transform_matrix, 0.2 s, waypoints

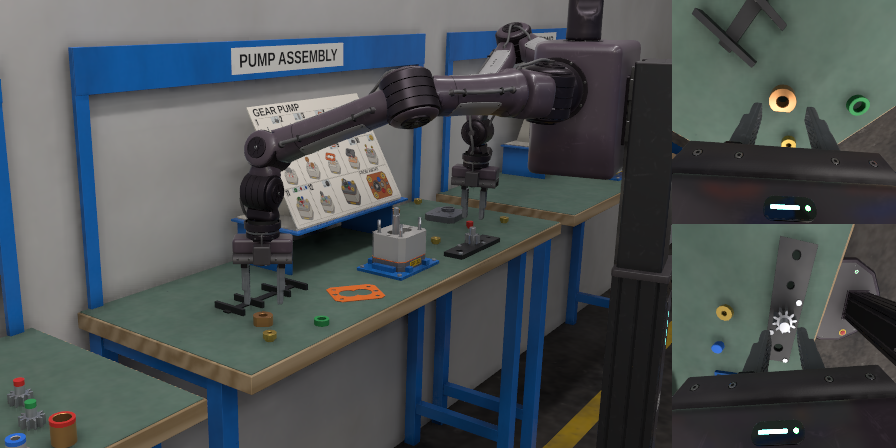R 320 -146 944, 0 0 -100, -100 -9 0, 31. L 515 537 906, 0 0 -100, -88 -48 0, 52. Base. Camera -281 1793 1444, 44 -86 -26, -89 -46 1
right matrix: 0.089 -0.996 0.004 0.320 -0.996 -0.089 0.003 -0.146 -0.003 -0.004 -1.000 0.944; gripper: 0.031
left matrix: 0.478 -0.878 -0.001 0.515 -0.878 -0.478 0.003 0.537 -0.003 -0.001 -1.000 0.906; gripper: 0.052
base: 0.000 0.000 0.000

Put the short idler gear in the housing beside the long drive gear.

right matrix: 0.080 -0.997 0.003 0.319 -0.997 -0.080 0.003 -0.146 -0.003 -0.003 -1.000 0.925
left matrix: 0.478 -0.878 -0.001 0.514 -0.878 -0.478 0.003 0.537 -0.003 -0.001 -1.000 0.905
